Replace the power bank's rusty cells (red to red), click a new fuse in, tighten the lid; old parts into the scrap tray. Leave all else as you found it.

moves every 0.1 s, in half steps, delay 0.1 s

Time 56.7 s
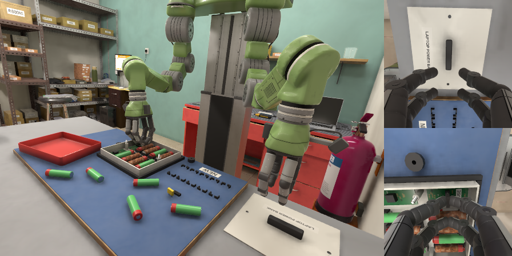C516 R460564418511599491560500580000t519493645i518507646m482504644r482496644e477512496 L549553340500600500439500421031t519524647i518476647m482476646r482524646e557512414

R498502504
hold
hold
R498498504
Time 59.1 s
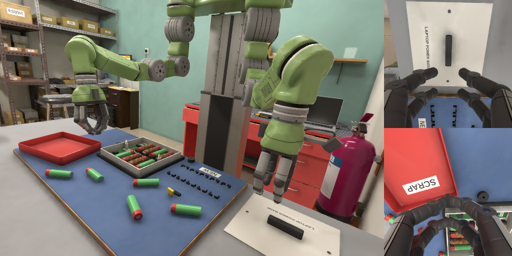C516 R422553404515598490560499580000t517493645i518507646m482504644r482496644e456500474 L548553340500600500439500421031t519524647i518476647m482476646r482524646e557512414

R478554495
R494548499
R501530503
hold
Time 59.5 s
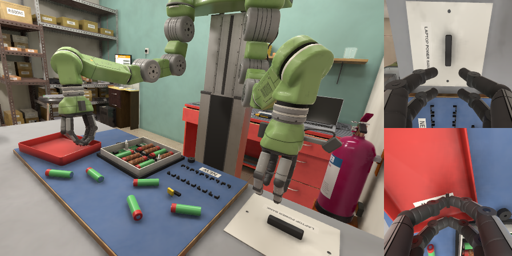C516 R415563402515598490560499580000t517493645i518507646m482504644r482496644e452502471 L548553340500600500439500421031t519524647i518476647m482476646r482524646e557512414

hold
hold
hold
hold
R502502501t501522487i500466477m500469479r500531479
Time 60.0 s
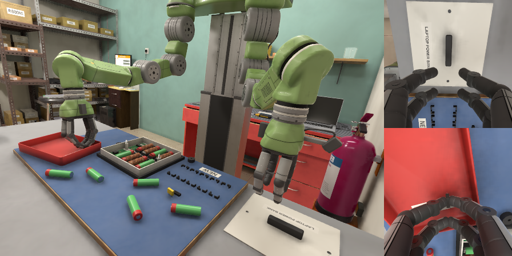C516 R415564402514598490560500580000t517493645i518507646m482504644r482496644e452503471 L548553341500600500439500421031t519524647i518476647m482476646r482524646e557512414

Rt500501500i500499500m500499500r500501500
R501498503t500499500i500501500m500501500r500499500
R501490503t500499500i500501500
R501478503t500499499i500501499m500501499r500499499
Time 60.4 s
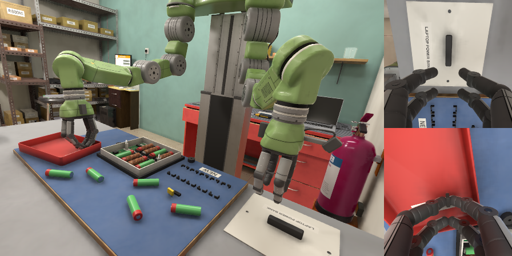C516 R415564402514598490560500580003t518491646i518510647m482507646r482493646e452503471 L548553341500600500439500421031t519524647i518476647m482476646r482524646e557512414

R499470502t500498499i500501499m500501499r500499499
R499480502t500492500i500508499m500508500r500492500
R501492503t500490501i500509500m500509501r500491501
Rt501494502i500507501m500509502r500491502
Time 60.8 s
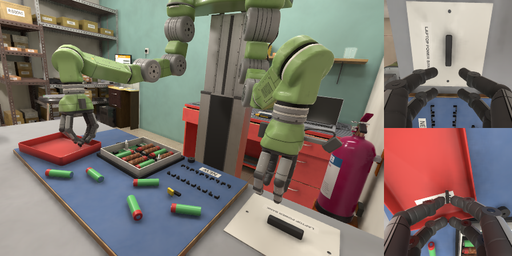C516 R415560402514598490560500580011t518486645i518513646m482510645r482490645e452502471 L548553341500600500439500421031t519524647i518476647m482476646r482524646e557512414

Rt501498501i500503501
hold
hold
Rm500501500r500499500
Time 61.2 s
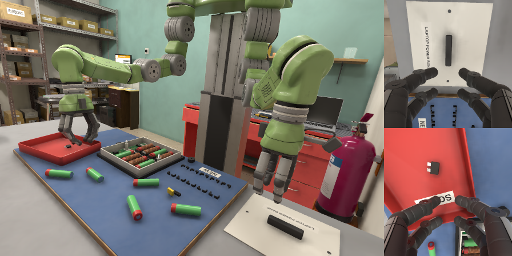C516 R415560402514598490560500580021t519482647i518518647m482517647r482483647e452502471 L548553341500600500439500421031t519524647i518476647m482476646r482524646e557512414

hold
R504490505498506499500t500495500i500504500m500505500r500495500
R515472510495518497500t500490500i500510500m500511500r500489500
R530466516491532495500t500485500i500515500m500516500r500484500e526514537
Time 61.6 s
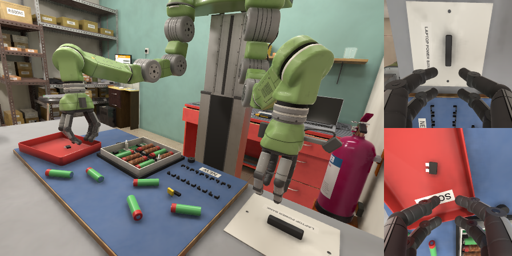C516 R415559402514598488563500578024t519479647i518520647m482520647r482480647e452502471 L548553340500600500439500421031t519524647i518476647m482476646r482524646e557512414

R544476524485548494500t500483500i500518500m500518500r500482500e543530555
R556486528480560494500t500482500i500519500m500519500r500481500
R563492531480566496500t500482500i500519500m500519500r500481500
R565494531479570498500t500482500i500519500m500519500r500481500
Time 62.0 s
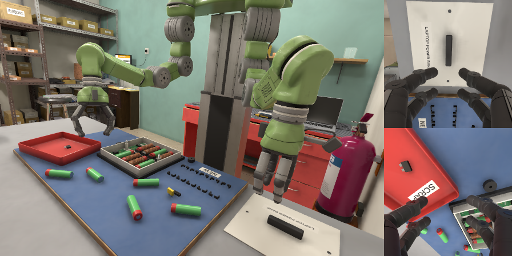C516 R425554407510596472587505548065t519459647i518540647m482540647r482460647e461508483 L548553341500600500439500421031t519524647i518476647m482476646r482524646e557511414

R565496531478572499500t500482500i500519500m500519500r500481500
R566496529478570502500t500484500i500517500m500517500r500483500
R566496529479570505500i500511499
R566496529480568507500
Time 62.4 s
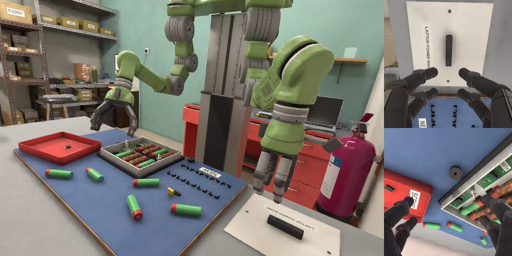C516 R439552412489590457599511496109t519437647i518562647m482562647r482438647e477518503 L549553341500600500439500421031t519524647i518476647m482476646r482524646e557511414

R564494528481568510500
R557494524484562512500
R547496518487550511500
R532496513492534507500 L499498502
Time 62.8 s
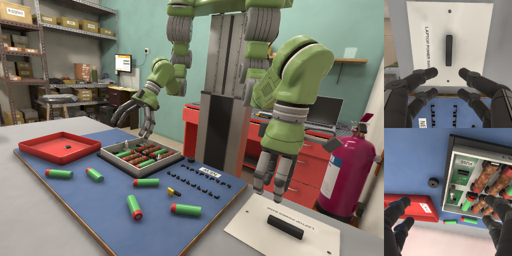C516 R450551417464583457588515454115t519434647i518565647m482565647r482435647e483521518 L549553341500600500439500421031t519524647i518476647m482476646r482524646e557511414

R514498508
hold
R499500502500500500500
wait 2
R518506487
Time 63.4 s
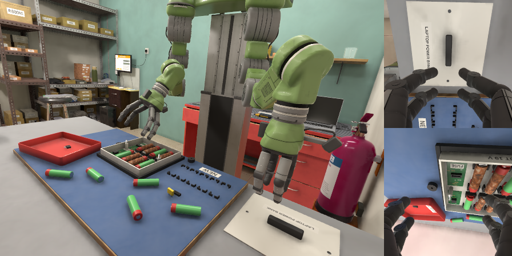C516 R454551419454580460579516441115t519434647i518565646m482565647r482434647e482521518 L548553341500600500439500421031t519524647i518476647m482476646r482524646e557511414

R537516474
R533532477
R519540485
R509538496
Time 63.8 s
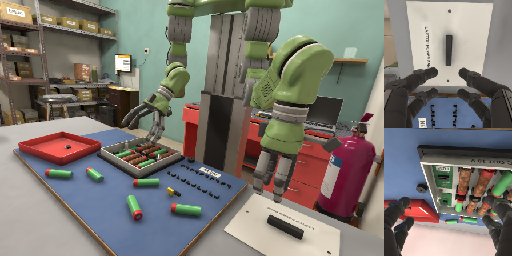C516 R459555415454580461579516441115t519434647i518565646m482565647r482434647e482522514 L548553341500600500439500421031t519524647i518476647m482476646r482524646e557511414

R504532502
R497522505
R494514506
R489510512i500501500
